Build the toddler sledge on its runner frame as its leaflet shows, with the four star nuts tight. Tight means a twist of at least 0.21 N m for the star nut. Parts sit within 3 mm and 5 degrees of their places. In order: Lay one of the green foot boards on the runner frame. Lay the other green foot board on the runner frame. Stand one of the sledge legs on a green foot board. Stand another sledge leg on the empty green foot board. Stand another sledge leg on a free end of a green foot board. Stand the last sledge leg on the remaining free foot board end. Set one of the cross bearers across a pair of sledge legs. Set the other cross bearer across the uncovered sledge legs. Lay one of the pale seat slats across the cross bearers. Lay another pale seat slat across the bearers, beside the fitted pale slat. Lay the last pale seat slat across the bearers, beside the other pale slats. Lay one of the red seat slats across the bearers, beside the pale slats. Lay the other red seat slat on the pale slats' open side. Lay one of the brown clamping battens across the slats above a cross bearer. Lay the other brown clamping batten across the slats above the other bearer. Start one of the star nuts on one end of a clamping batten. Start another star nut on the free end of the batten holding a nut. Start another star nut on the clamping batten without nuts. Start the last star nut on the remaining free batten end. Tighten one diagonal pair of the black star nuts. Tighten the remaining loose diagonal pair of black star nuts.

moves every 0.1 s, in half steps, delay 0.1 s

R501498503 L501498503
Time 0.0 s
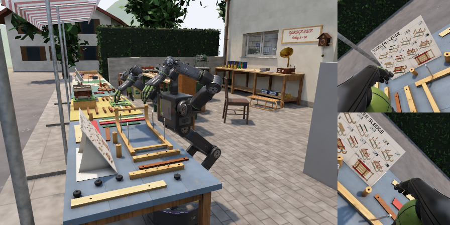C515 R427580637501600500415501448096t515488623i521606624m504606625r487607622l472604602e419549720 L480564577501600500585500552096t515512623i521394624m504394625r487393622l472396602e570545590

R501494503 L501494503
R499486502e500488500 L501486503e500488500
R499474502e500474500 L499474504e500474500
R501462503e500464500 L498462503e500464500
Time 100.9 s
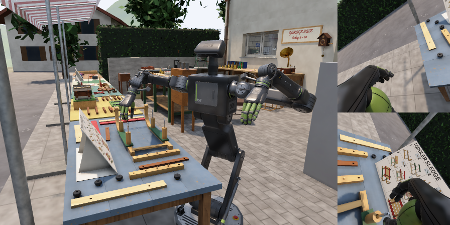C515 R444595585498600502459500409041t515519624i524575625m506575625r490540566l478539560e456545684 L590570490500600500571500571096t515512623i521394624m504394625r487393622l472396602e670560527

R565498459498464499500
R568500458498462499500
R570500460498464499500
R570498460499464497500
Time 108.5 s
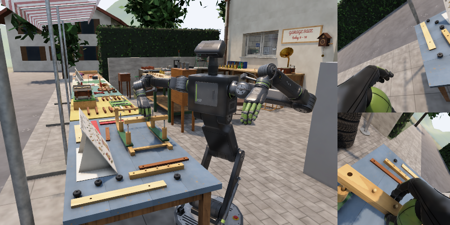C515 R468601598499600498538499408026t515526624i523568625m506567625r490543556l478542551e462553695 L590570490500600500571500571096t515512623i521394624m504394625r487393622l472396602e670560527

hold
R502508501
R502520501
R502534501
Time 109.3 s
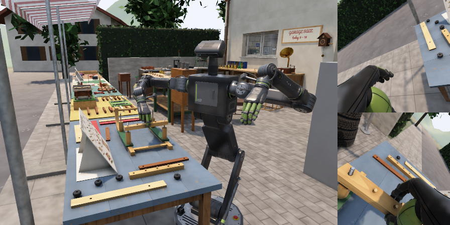C515 R468612599499600498538499408026t515526624i523568625m506567626r490543556l478542551e462554695 L590570490500600500571500571096t515512623i521394624m504394625r487393622l472396602e670560527

R502518501
R501508503
hold
hold
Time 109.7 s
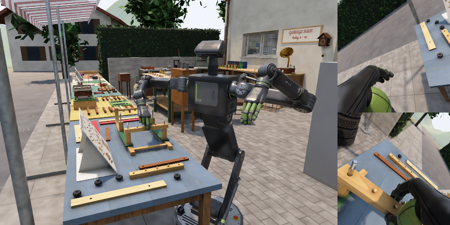C515 R468615598499600498538499408026t515526624i523568625m506567626r490543556l478542551e461554694 L590570490500600500571500571096t515512623i521394624m504394625r487393622l472396602e670560527

hold
Rt501521494i499490497m500489496
Rt500507499i500497500m500496499
R502500501502500501500t500499500i500501500m500501500
Rt500497500i500503500m500503500
Rt500496500i500505500m500505500
Rt500493500i500508500m500507500r500500503l501498502
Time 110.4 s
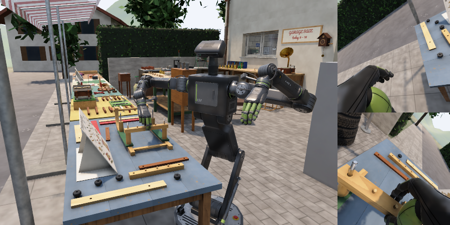C515 R468616598499600499538499408031t515524624i523570625m506569626r490543556l478542551e461554694 L590570490500600500571500571096t515512623i521394624m504394625r487393622l472396602e670560527

Rt500495500i500504500m500505500r500499504l500499503
Rm500502500r500498507l501498506
R499496502r500499504l500500504
R499484502r500500504l500500502
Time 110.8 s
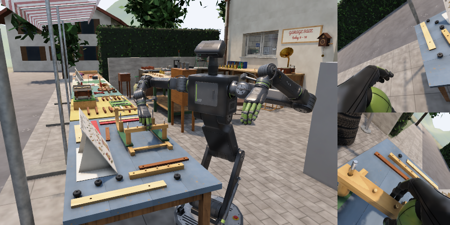C515 R468616599499600499538499408042t515518624i523576625m507575626r490541560l478540555e461554694 L590570490500600500571500571096t515512623i521394624m504394625r487393622l472396602e670560527

R500470500t500501500r500500502l500500502
R503464495r500500502
R506466487r500500502
R510478466l500500501e481482466
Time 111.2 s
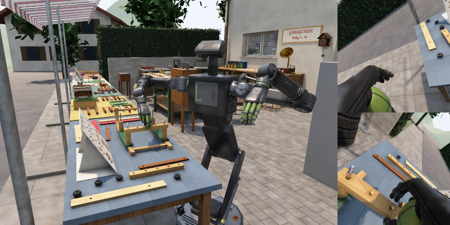C515 R468611598498600499538499408042t515519624i523575625m507575626r490541564l478540558e461554694 L590570490500600500571500571096t515512623i521394624m504394625r487393622l472396602e670560527

R515490441r500499501e469470439
R519498417501502498500
R523500403t500501500l501499501
R525498397
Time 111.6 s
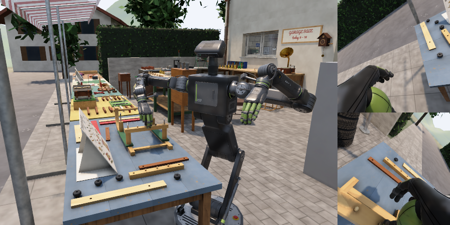C515 R471608586499600499538500407043t514517624i523575625m507575626r490540566l478540559e455548682 L590570490500600500571500571096t515512623i521394624m504394625r487393622l472396602e670560527

R525498397498500499500
R526498398
R528498399e495478387
R526496398
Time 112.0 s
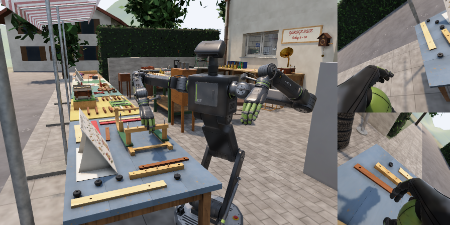C515 R476609564500600500538500407042t515519624i523575625m507575626r490540566l479539560e449543657 L590570490500600500570500571096t515512623i521394624m504394625r487393622l472396602e670560527

R524496398498502499500
R525498399
R525498399
R524504398e531508398
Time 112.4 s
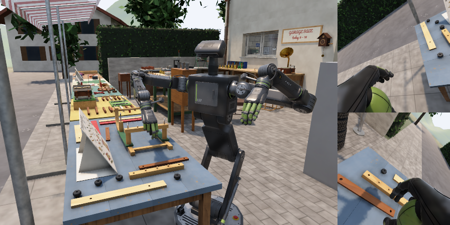C515 R482608541501600500537500407042t515519624i523575625m506575626r490540566l479539560e451541634 L590570490500600500571500571096t515512623i521394624m504394625r487393622l472396602e670560527

R524514401e537516400
R520536411e538536410
R516558424498502499500e537550422
R509576451e530554443
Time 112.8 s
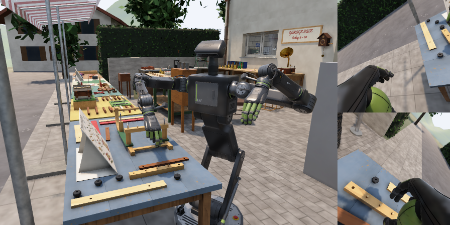C515 R487612520501600500537500407042t515519624i523575625m506575626r490540566l479539560e459545613 L590570490500600500570500571096t515512623i521394624m504394625r487393622l472396602e670560527

R505580474
R500568493
R499544502
R498520503
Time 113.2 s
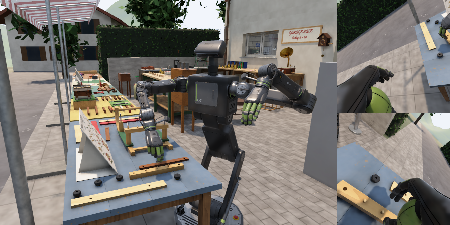C515 R489628512502600500536499407042t515519624i523575625m507575626r490540566l479539560e463556605 L590570490500600500571500571096t515512623i521394624m504394625r487393622l472396602e670560527

hold
hold
R501498503
R501500503
R501512503
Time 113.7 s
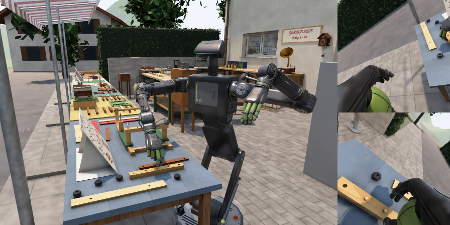C515 R489631512502600499536499407042t515519624i523575625m507575626r490540566l479539560e464558604 L590570490500600500571500571096t515512623i521394624m504394625r487393622l472396602e670560527

R501526503
R501540503
R499546504497500501500
R499542504e508522496
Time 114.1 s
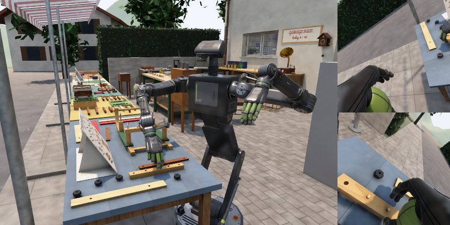C515 R489637512502600500536499407042t515519624i523575625m507575626r490540566l479539560e464561604 L590570490500600500571500571096t515512623i521394624m504394625r487393622l472396602e670560527

R498528503
R499512502
R501504503
hold
